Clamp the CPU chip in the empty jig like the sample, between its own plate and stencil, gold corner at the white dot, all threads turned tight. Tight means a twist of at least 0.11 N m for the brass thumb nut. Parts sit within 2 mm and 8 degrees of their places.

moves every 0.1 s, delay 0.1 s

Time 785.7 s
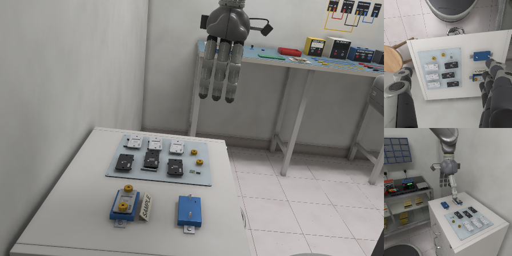C524 R523552443500600500486500401152t500408676i530590678m500590678r470590678e601423432

hold
Ri500503499r500503499
Ri500513494r500513494
Ri500521490r500521490
Ri500528482r500528482
Ri500521485r500521485
Ri500512490r500512490
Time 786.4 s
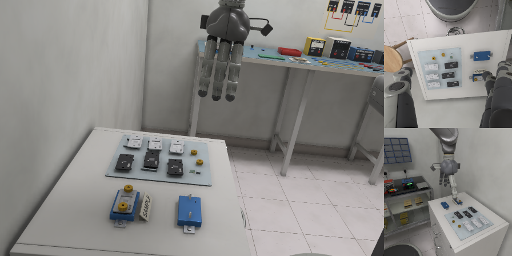C524 R523552443500600500486500401152t500407676i530615665m500590678r470615665e601423432

hold
Ri500508494r500508494
Rt500501500i500507494m500499500r500507494
R500501500t500509500m500491500
R500502500t500512500m500488500
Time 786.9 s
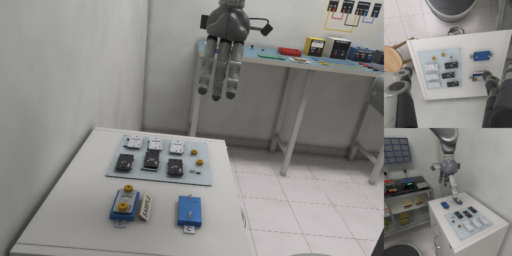C524 R523552443500600500486500401152t500409676i530624658m500588679r470624658e601423432

R499505500t500511500m500489500
R498507499500499500500t500509499m500490499
R498510499t500508499m500489499
R498512499500499500500t500507500m500489500
R497514499500498500500t500507500m500488500
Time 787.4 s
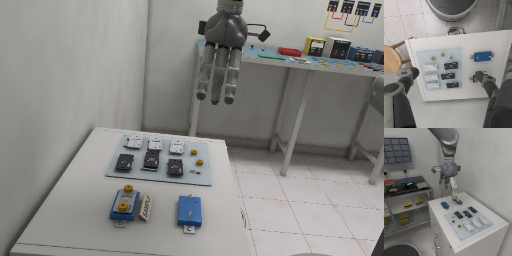C524 R522556443500600500487500401123t500424676i530625657m500570678r470625657e598424433

R496517499t500507500m500488500
R496518498500499500500t500507500m500488500
R496518498500498500500t500508500m500488500
R496518499500498501500t500508500m500488500
R496519499500498501500t500509500m500488495
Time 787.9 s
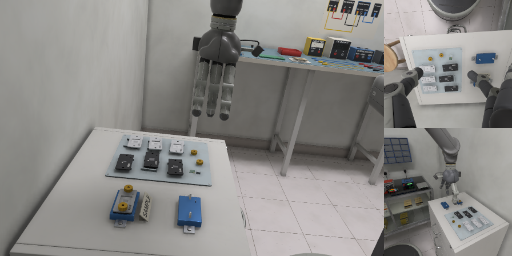C524 R520567442500600500491500400094t500434676i530625657m500552678r470625657e590429434

R496519498t500509500m500488490
R496518498500498500500t500510499m500487483
R497518498500498500500t500510499m500489486
R497518499500498500500t500510500m500490492
R496518498t500511494m500496498
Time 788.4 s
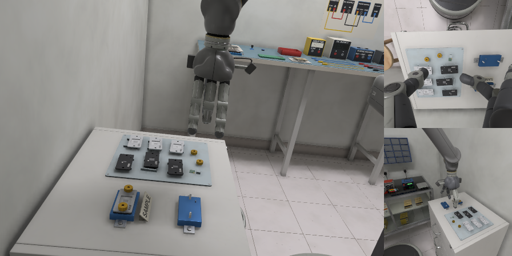C524 R518577441501600500494500400065t500446676i530625657m500533661r470625657e584434435

R495518498500498501500t500512489m500495500
R496519499500498501500t500512485
R497519499t500513486m500497499
R497518499500499500500t500510491
R496518498500498500500t500508496
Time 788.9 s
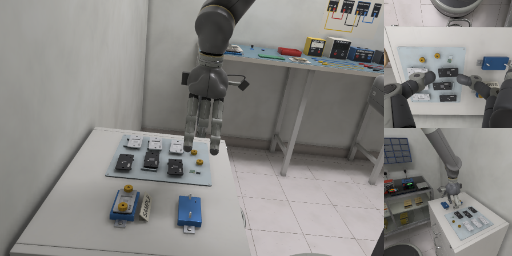C524 R515588441500600500497500400038t500466659i530625657m500527660r470625657e576441436

R496517498500498501500t500502502m500499500
R497515499500498501500t500497504i500498502m500492497r500498502
R498512499t500495502i500499500m500499500r500499500
R498509500500499500500t500504498m500499500
R499507500t500505498i500502498m500504502r500502498
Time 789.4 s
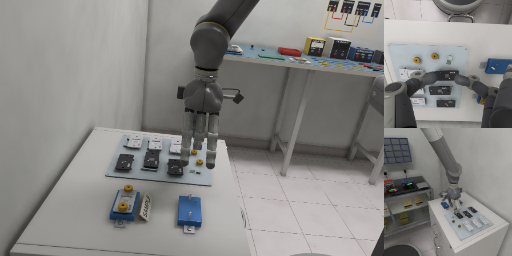C524 R514596440500600500500500400035t500466660i530621660m500524659r470621660e571446437

R499505500t500505498
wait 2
R500500500
hold
Ri500502498m500499500r500502498
R500506500m500498499
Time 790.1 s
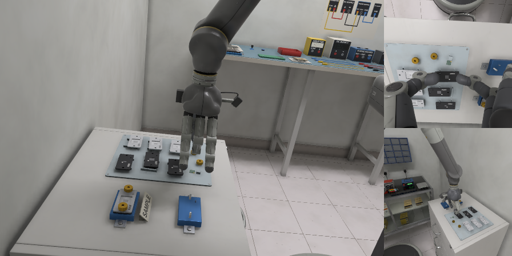C524 R513598440500600500500500400033t500471658i530623659m500527660r470623659e570447437

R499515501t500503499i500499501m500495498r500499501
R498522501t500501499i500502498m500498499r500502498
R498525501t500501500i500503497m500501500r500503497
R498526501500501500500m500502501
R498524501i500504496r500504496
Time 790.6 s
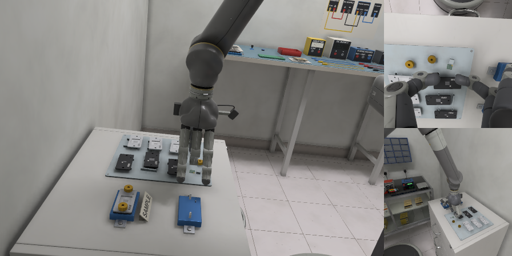C524 R512609440500600500499500400029t500472658i530622660m500525659r470622660e564456438

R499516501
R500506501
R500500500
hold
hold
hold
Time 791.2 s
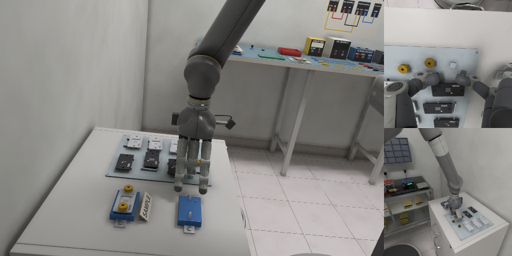C524 R512614441500600500499500400030t500472658i530622660m500525660r470622660e561459438

R500492499500512500500i500503497r500503497
R500486498500525500500t500503499i500502498m500496499r500502498e505489485
R500488496500538500500t500503500i500503497m500497500r500503497e504491478
R501494495500548500500t500504499i500502498m500495498r500502498
R500498495500552500500t500502501i500504496m500499501r500504496
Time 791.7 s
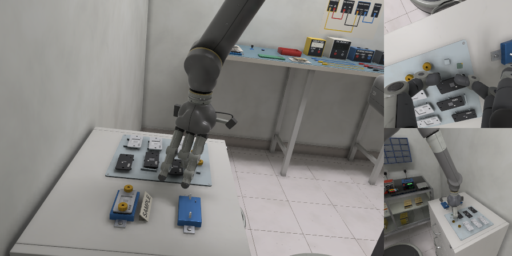C524 R512609439500600500446500416024t500475657i530621660m500522659r470621660e563455430

R500499494500552500500t500502499i500503497m500496499r500503497
R501500494500552500500t500500501i500504496m500501501r500504496
R501500495500552500500i500505496r500505496
R500500495500552500500
R500500494500552500500e500506469
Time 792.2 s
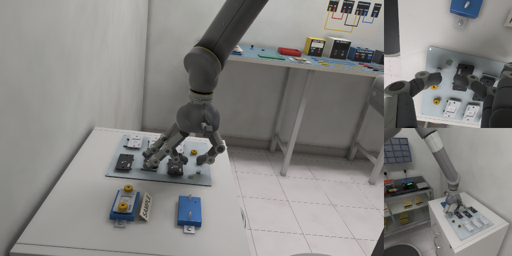C524 R512609436500600500400500493023t500476658i530621661m500521660r470621661e562456419

R500500494500552500500
R500500494500552500500
R500500495500552500500
R501501495500552500500
R501502494500552500500
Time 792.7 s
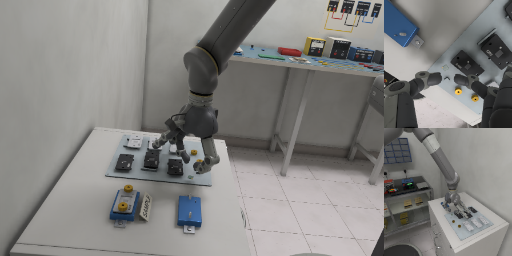C524 R512609433500600500451500587023t500475658i530623658m500522660r470623658e562461400

R500503495500550500500
R500509496500540500500
R500514497500527500500
R500510499500514500500e498512490
hold
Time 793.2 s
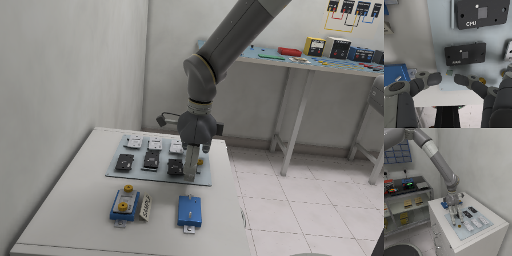C524 R512613431500600500514500599023t500475658i530623658m500522660r470623658e562468391

hold
hold
R501503500
R501506500
R501507500
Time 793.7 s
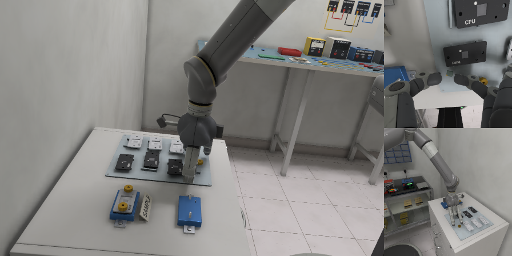C524 R512615431500600500515500599023t500475658i530623658m500522660r470623658e561470389

R500506500
R500504500
R500502500
R500501500
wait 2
Rt500505500m500496500
hold
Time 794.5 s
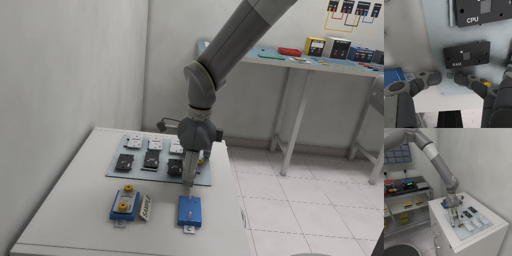C524 R512617431500600500514500599023t500476658i530623658m500522660r470623658e560471390

Rm500495500
Rt500504500m500495500
hold
Rt500503500m500496500
Rt500503500m500496500
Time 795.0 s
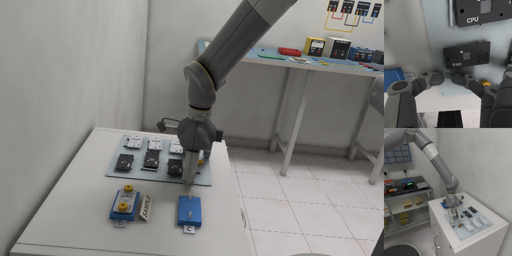C524 R512617431500600500514500599011t500481658i530623658m500515660r470623658e560471390

Rt500503500m500496500
Rt500504500m500496500
Rt500500499i500501499m500499500r500501499
Ri500499501m500499499r500499500
Ri500498502r500498502
Ri500498502
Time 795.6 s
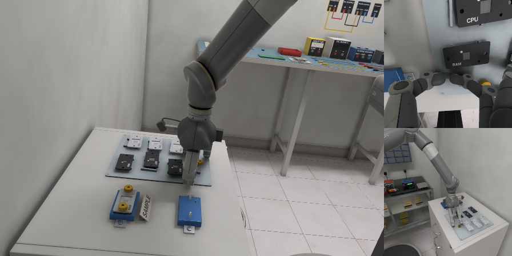C524 R512617431500600500514500599007t500483658i530623659m500513660r470622659e560471390

Rt500501500m500498500r500499500
Ri500498501r500499501
hold
Rt500502500m500498499
R500500499i500501499
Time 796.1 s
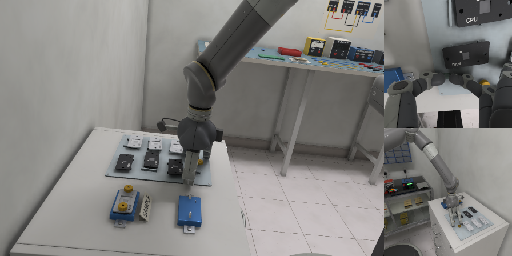C524 R512616431500600500515500599007t500482658i530619662m500512660r470620662e561472389

R500498499
R500494500
R498491501499502500500
R491489505500513500500
R482489510500526500500
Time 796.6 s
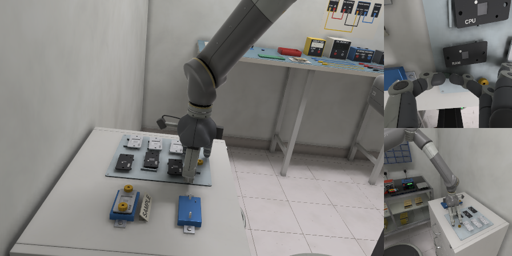C524 R512614431500600500516500599007t500483658i530616664m500512660r470620661e561470389

R473493514500536500500
R468497517500543500500
R467498517500545500500
R467498518500546500500
R468498517500544501500
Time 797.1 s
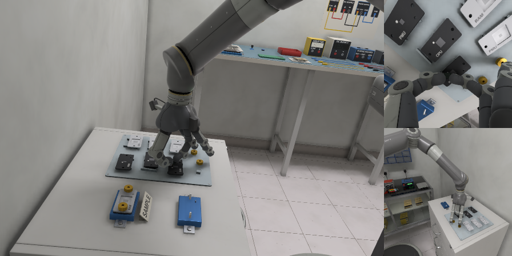C524 R496610440501600500582499558007t500483658i530616665m500512660r470620661e556486388

R471500516500540501500
R480506511500528501500
R490511506500515501500
R496508502500506501500
hold
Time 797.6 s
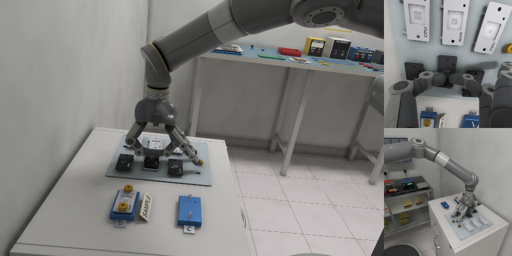C524 R485613447501600500600499506007t500483658i530616665m500512660r470620661e552497392

hold
hold
hold
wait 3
R500501500
hold
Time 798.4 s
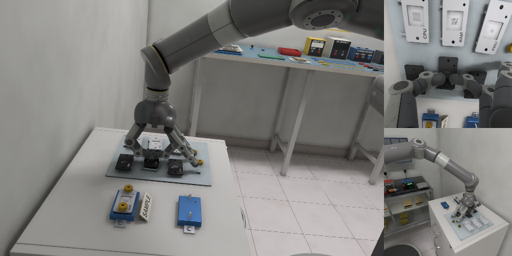C524 R485613446500600500600500507007t500483658i530616665m500512660r470620661e552497392

R501502500
hold
hold
hold
R499499500500501500500
R499498500
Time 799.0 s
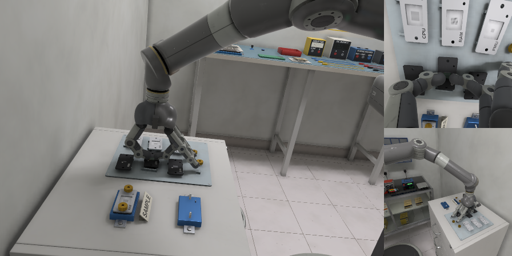C524 R485614446500600500600500506007t500483658i530616665m500512660r470620661e552497392

R500499500
R500501500
hold
hold
hold
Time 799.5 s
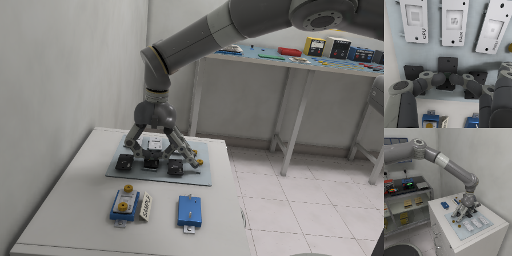C524 R485614446500600500600500506007t500483658i530616665m500512660r470620661e552497392

R501499500
R501498500
R500499500
R500501500
hold
hold
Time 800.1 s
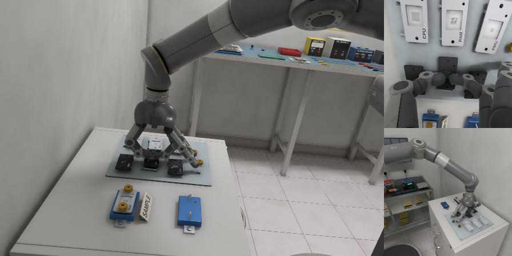C524 R485614446500600500600500506007t500483658i530616665m500512660r470620661e552497392

hold
Rt500501499i500502499m500499499
Rt500499500i500501500m500499500
Rt500498500m500502500
R500499501t500497500m500503500
R500498501t500494500i500501499m500508500r500501499
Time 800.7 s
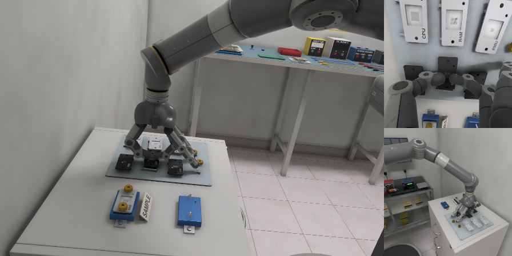C524 R485614446500600500600500506009t500481658i530616665m500514660r470620661e552497392

R499498501500499500500t500487500i500505495m500515500r500503497
Rt500484500i500506495m500518500r500504497
R500499500i500509492r500505496
Ri500509492
Ri500505496
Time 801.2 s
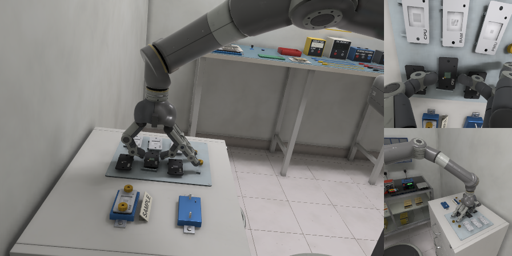C524 R485613447500600500600500507043t500466658i530619662m500532660r470623658e552496392

R500501500t500500499i500505495m500495500r500502498
R500504500t500502500m500495500r500502498
R500506500t500503500i500503497m500495500e500507498
R500504500t500505501m500495500
Rt500506500m500495500
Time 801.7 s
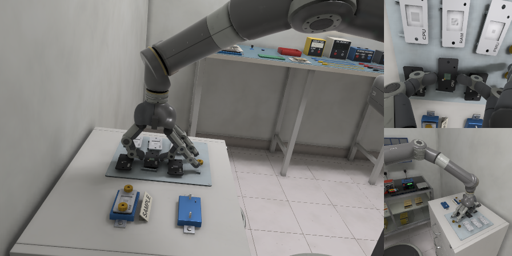C524 R485615446500600500600500507037t500467658i530625657m500528660r470622659e552499392

Rm500499500
Rt500504500
Rt500503500m500500499
R500499500t500499500i500498502m500496499r500501499
R501494499i500495504r500499500
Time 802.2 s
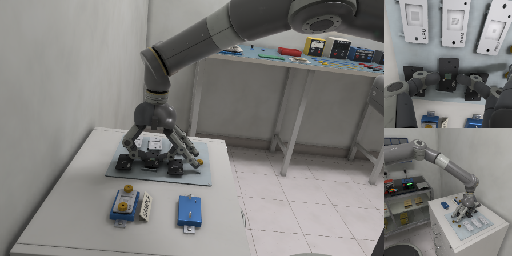C524 R485615447500600500600500507032t500472658i530625657m500527660r470622659e552498392

R503489495t500499499i500493506r500499501
R512486479500501500500t500501499i500494505r500499500
R522487463500502499500i500496504r500501499
R528490451i500497502
R531494447501501498500r500497502
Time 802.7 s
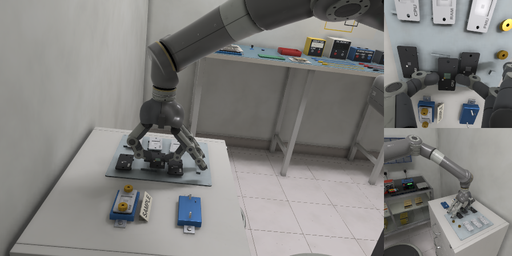C524 R491609435500600500600500505032t500470658i530618663m500525660r470619662e556492383

R531495446500502498500i500500499r500496503
R531495446500502498500i500499500e533491461
R531496447500502498500
R529498449500502498500
R521505463
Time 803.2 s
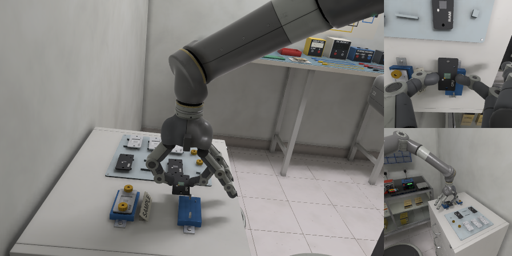C524 R507606404502600500600498501032t500470658i530615664m500525660r470616664e574484360

R512511479
R505509492
hold
hold
hold
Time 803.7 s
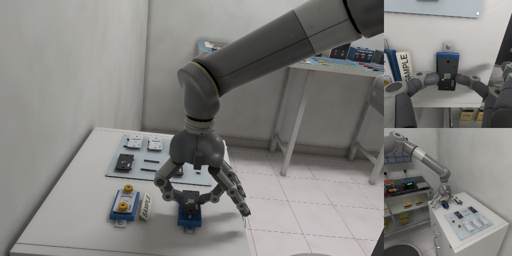C524 R512609396503600500600497501032t500470658i530615664m500525660r470616664e581485353

hold
R500500500
R500501500
hold
R500502500
R500503500
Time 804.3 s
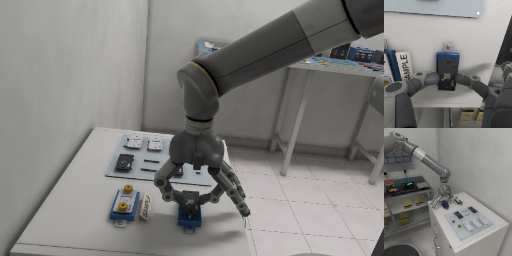C524 R512609395503600500600497501032t500470658i530615664m500525660r470616664e580485354

R500504501
R500506501
R500508500
R500506500
R501503500
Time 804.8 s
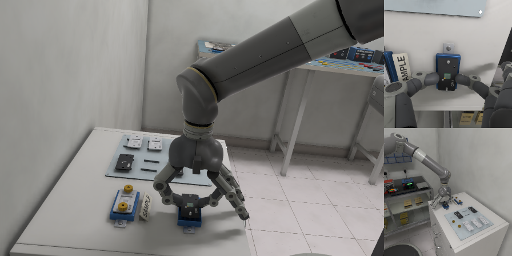C524 R512612396503600500600497501032t500470658i530615664m500525660r470616664e580487354

hold
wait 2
Rt500501500
R500498500t500499500m500499500
R499493501500499500500t500498500m500502500
R497489504500495500500t500497500m500503500
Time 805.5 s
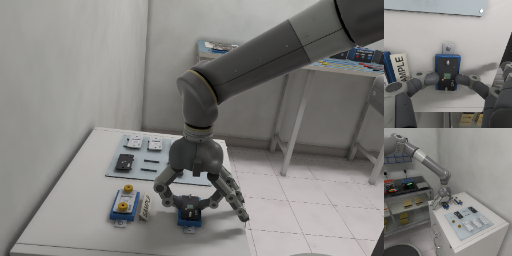C524 R512613396503600500600497501032t500470658i530615664m500525660r470616664e580487354

R490490516500481500500t500494500i500502499m500508500r500502498
R482492529500465500500t500495500i500506496m500508500r500505496
R478496537499457500500i500507495m500506500r500507495
R477499539499454500500i500506495r500507495e472491536
R476500540500452501500i500504496
